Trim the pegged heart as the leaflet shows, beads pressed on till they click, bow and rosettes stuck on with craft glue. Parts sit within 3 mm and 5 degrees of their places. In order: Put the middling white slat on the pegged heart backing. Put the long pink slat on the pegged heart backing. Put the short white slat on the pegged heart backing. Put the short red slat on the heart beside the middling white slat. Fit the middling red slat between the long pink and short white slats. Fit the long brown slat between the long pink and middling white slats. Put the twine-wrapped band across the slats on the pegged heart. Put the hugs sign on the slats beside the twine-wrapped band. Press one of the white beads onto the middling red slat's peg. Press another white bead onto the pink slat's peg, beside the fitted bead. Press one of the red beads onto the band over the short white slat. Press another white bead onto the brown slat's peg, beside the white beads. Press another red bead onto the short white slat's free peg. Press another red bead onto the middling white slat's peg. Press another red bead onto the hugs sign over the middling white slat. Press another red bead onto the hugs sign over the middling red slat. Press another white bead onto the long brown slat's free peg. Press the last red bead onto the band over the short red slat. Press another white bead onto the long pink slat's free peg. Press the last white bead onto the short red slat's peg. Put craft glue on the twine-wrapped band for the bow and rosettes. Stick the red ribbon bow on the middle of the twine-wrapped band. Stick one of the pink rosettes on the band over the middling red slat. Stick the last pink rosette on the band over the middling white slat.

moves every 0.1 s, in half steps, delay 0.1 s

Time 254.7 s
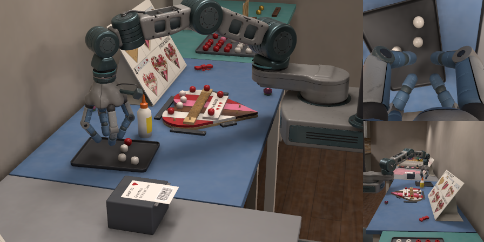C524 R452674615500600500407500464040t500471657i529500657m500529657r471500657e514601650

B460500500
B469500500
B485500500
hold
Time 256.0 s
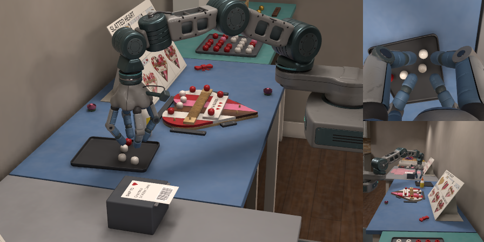C524 R468674611499600500407499463039t500471657i529500657m500529657r471500657e530601646

R500552500t500502499i496500498m500496498r504500498
R500550500t500499500i500500501m500500501r500500501
R500538500500500500500t500503499i495500498m500495498r505500498
R502528501t500506498i491500497m500491497r509500497
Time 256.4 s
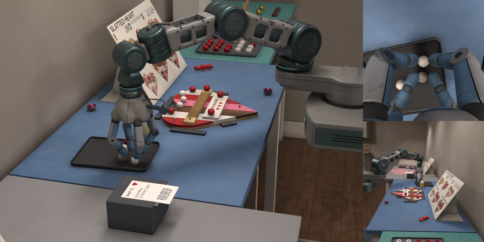C524 R467684611500600500407500463030t500475657i524500656m500524657r476500656e529605645

R500522500t500508497i487500494m500487494r513500494
R500512500t500499501i500500501m500500501r500500501
Rt500495502i507500503m500507503r493500503
Rt500495502i506500503m500506503r494500503
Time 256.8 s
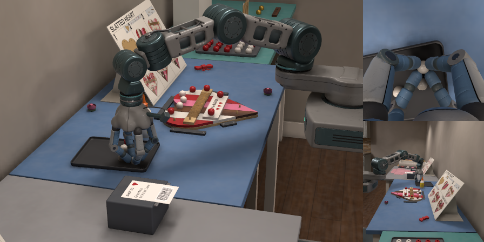C524 R467688611500600500407500463017t500481655i517500654m500517654r483500654e529606645

Rt500502499i497500499m500497499r503500499
Rt500507498i489500496m500489496r511500496
Rt500503501i498500501m500498501r502500501
Rt500501502i504500502m500500502r496500502
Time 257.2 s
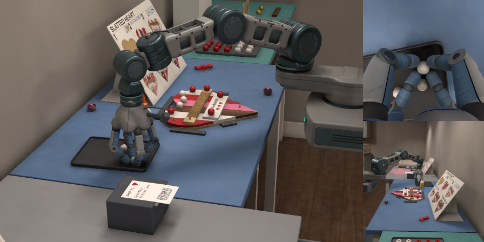C524 R467689611500600500407500463020t500479656i519500655m500518655r481500655e529607645

Rt500498500i499500500m500501500r501500500
R500502500t500502498i494500497m500494497r507500497
Rt500508496i485500494m500487494r515500494
hold
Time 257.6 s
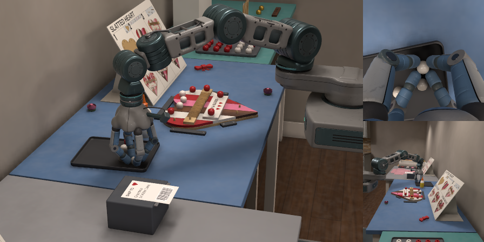C524 R467689611500600500407500463020t500479656i519500656m500518656r481500656e529607645

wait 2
Rr512500494
Ri488500494
hold
R500494500
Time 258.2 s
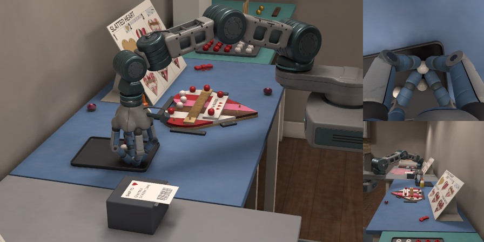C524 R467689611500600500407500463016t500481656i518500656m500516656r483500656e529607645

R500482500
R506464507
R519448518
R539446542
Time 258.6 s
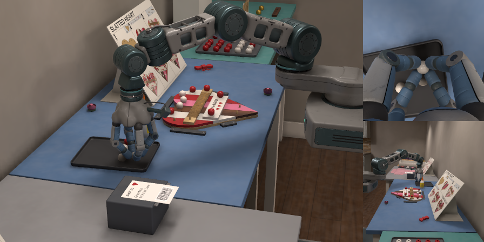C524 R468684611500600500407500463016t500481656i518500656m500516656r483500656e530604645

R563462568e556444570
R582476587
R590482594
R590482592
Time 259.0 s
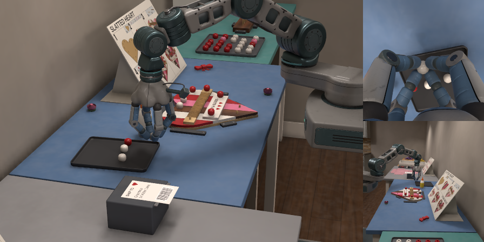C524 R482676626499600500407499463016t500481656i518500656m500516656r483500656e541593658

R590486592
R590490592
R592494593
R590498592
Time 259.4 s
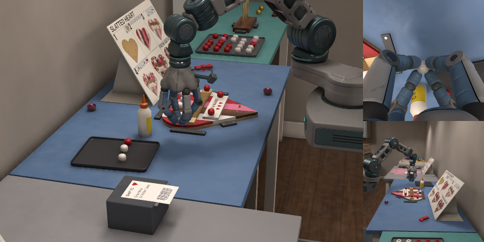C524 R501674645499600500407499463016t500481656i518500656m500516656r483500656e558580674

R590502594
R590506594
R590510592e581480552
R590512592
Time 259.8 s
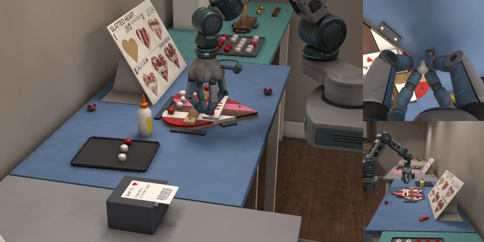C524 R520675664499600500407499463016t500481656i518500656m500516656r483500656e575572686

R590514592
R581514584
R569514571
R549518550
